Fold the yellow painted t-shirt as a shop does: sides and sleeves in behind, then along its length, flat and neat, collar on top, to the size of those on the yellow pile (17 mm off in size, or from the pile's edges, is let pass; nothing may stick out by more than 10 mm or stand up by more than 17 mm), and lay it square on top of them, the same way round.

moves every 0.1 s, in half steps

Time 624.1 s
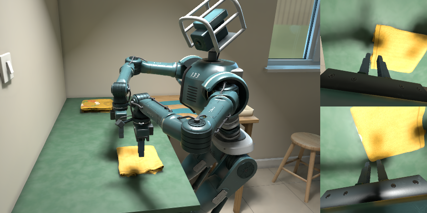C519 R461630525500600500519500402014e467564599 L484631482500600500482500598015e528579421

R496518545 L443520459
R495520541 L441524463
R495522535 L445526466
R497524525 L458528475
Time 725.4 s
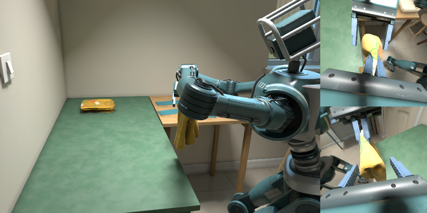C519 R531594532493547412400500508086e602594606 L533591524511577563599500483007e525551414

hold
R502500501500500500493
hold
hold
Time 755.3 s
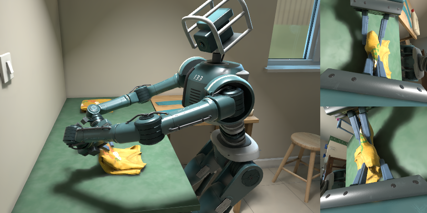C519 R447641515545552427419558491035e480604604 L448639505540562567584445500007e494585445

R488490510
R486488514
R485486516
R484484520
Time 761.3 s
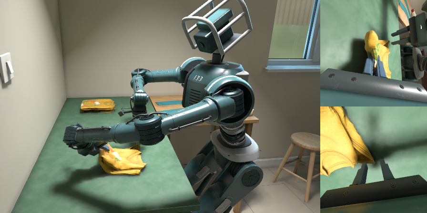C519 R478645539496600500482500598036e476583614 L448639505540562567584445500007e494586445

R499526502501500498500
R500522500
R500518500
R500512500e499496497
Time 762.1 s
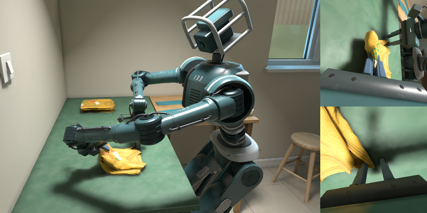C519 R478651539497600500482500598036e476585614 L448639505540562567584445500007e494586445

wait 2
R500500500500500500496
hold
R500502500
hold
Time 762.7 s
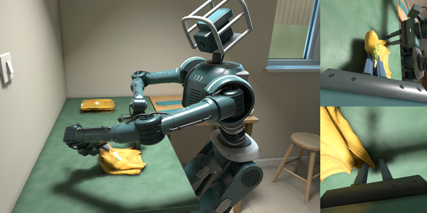C519 R478651539497600500482500598032e476585614 L448639505540562567584445500007e494586445

hold
R500502500500500500495
hold
R500502500500500500494
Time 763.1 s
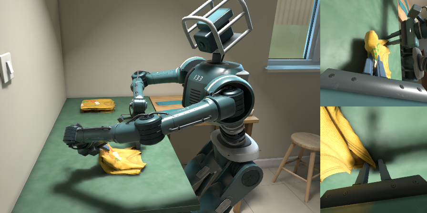C519 R478651539497600500482500598023e476585614 L448639505540562567584445500007e494586445

hold
R499502502500500500495
hold
hold
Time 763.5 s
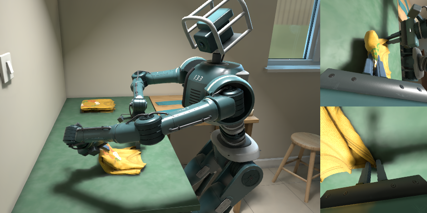C519 R478651539497600499482500598016e476586614 L448639505540562567584445500007e494586445

R500502500502500501494
hold
hold
hold
R500502500500500500497
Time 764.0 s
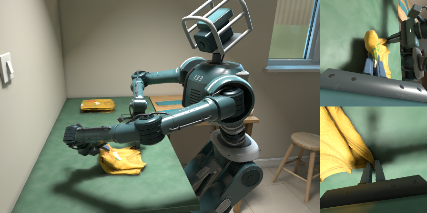C519 R478651539496600500482500598010e476585613 L448639505540562567584445500007e494586445

hold
R500502500500500500497
hold
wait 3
R501498503500500500504
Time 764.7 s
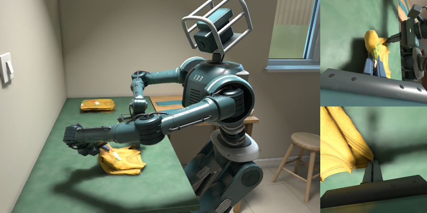C519 R478651539496600500482500598003e476585613 L448639505540562567584445500007e494586445

R501492503
R501488503499500502500
R502484501499500504500
R502484501500500506500
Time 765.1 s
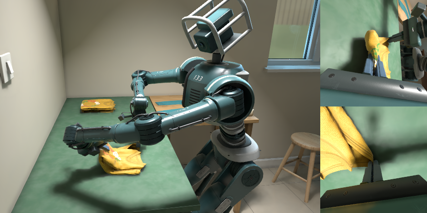C519 R478649539495600499482500598003e476584614 L448639505540562567584445500007e494586445

R504486500
R508492490499500504500
R509494482
R511496476499500502500
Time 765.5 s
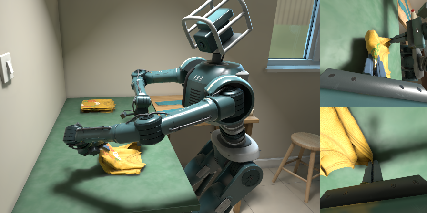C519 R480647538492600499482500598003e475584613 L448639505540562567584445500007e494586445

R510496474500498504500
R508498473
R507500475499500504500
R507502477
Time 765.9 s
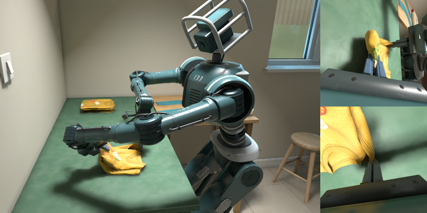C519 R482646532489599498482500598003e474584607 L448639505540562567584445500007e494586445

R506502479499500504500
R505502481
R504504484499500502500
R502504488499500502500
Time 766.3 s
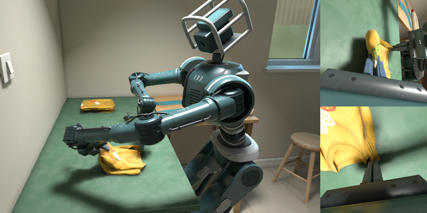C519 R483647528487599498482500598003e473586602 L448639505540562567584445500007e494586445

R502502490
hold
hold
hold
hold
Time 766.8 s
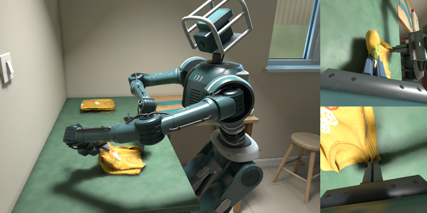C519 R483647527487599498482500598003e473586601 L448639505540562567584445500007e494586445

R499500504
R499500508501500498500
R498498510
R498498512501500496500
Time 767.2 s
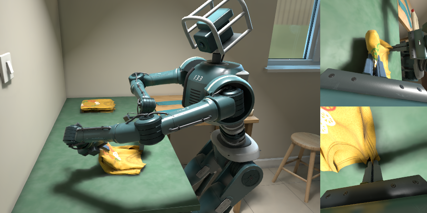C519 R483647528488599498482500598003e473586602 L448639505540562567584445500007e494586445

R496500516502500494500
R493500519501500492500e503490520
R493500519502500490500
R492500516502500488500
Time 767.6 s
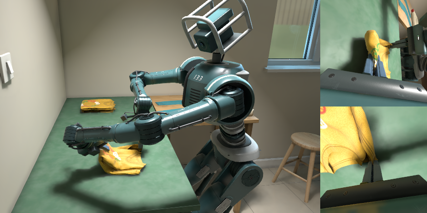C519 R481647532494600499482500598003e474584606 L448639505540562567584445500007e494585445

R491502514504500484500
R488502515503500482500
R484504513503500482500
R484508509503500482500
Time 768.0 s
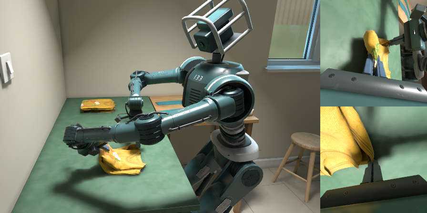C519 R478648535507600501481500598003e474585609 L448639505540562567584445500007e494585445

R482508502505500482500
R484508498504500484500
R486508492503500486500
R487508489502500490500
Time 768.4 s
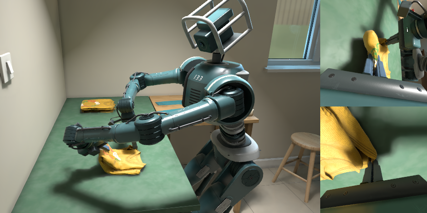C519 R475649534519598504482500598003e474586606 L448639505540562567584445500007e494585445

R492504486500500494500
R497502486
R500500483
R502500479
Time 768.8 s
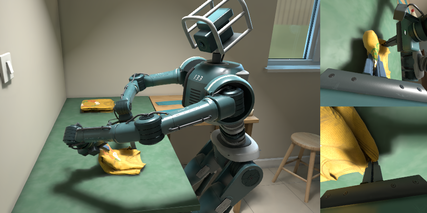C519 R475650530521598504481500598003e474587603 L448639505540562567584445500007e494585445

R502500477
R502500477
R505500476
R505500476
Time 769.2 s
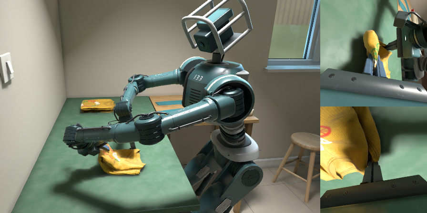C519 R475650525521598504482500598003e473588598 L448639505540562567584445500007e494585445

R503500475
R502500477
R504500478
R506500479
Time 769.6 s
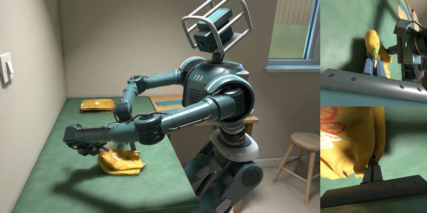C519 R476650520521598504482500598003e472588593 L448639505540562567584445500007e494585445

R503500480
R503500482
R504500484
R503500486
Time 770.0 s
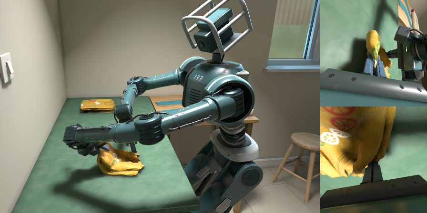C519 R477650517521598504482500598003e472589590 L448639505541562567584445500007e494585445

R502500490e498494489
R501500492
hold
hold
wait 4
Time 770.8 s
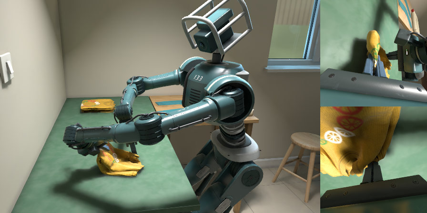C519 R477650515521598504482500598003e472588588 L448639505540562567584445500007e494585445

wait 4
R501496503499500502500
R502494505500500504500
R503490510500500506500
R503488514499500508500
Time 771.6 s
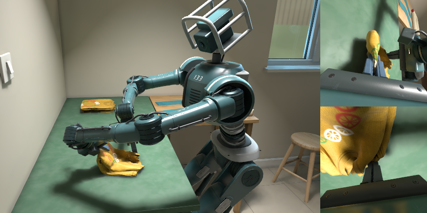C519 R478648517518598504482499598003e472587589 L448639505540562567584445500007e494585445

R504486519498500510500
R506484524498500510500
R505486527498500510500
R504490529499500508500
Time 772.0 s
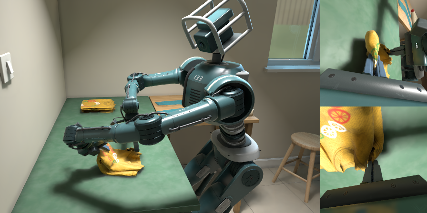C519 R479645521510599502482500598003e472584595 L448639505540562567584445500007e494585445

R503492531499500508500
R503492531499500508500
R502494533499500508500
R502496535500500506500
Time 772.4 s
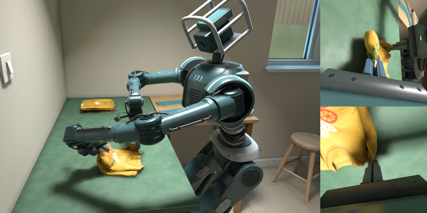C519 R479644528504600501482500598003e473583603 L448639505540562567584445500007e494585445

R500496534500500506500
R500498534500500506500
R498502533500500506500
R498506533499500504500
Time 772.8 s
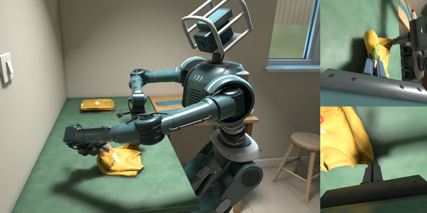C519 R479643536499600500482499598003e474582610 L448639505540562567584445500007e494585445

R497508531499500504500e510496530
R497510525e508494524
R498508516
R499506513
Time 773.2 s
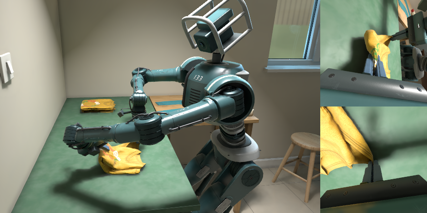C519 R478645541498600500482500598003e476581616 L448639505540562567584445500007e494585445

R499504508
R499502502499500502500
R500500500
hold
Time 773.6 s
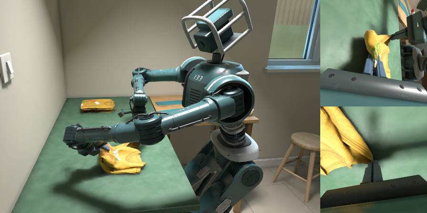C519 R478646542497600499482500598003e477582617 L448639505540562567584445500007e494585445

hold
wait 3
R500500500498500499500 L497502501
R500502500496500499500 L497504501
R500502500493500497500 L496506500501500498500
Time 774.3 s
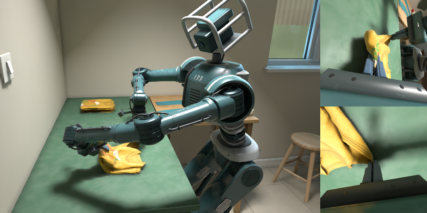C519 R478646542497600498482501598003e477582618 L447639505541562567583445500007e494586445

R500502500488500498500 L494508498
R500504500484500496500 L494510500
R501506498482498495500 L494510500
R500506500482498495500 L494510500
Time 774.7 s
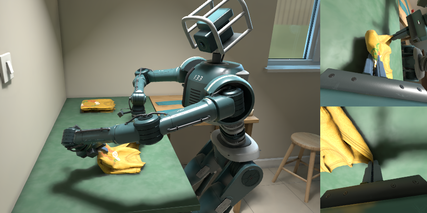C519 R478647542500599487482512597003e480584624 L446641505541561567583444500007e493587448

R500504500482500495500 L494510500499500497500
R502504501482500495500 L496508500
R500504500482500495500 L497506501500500500514
R500506500481500495500
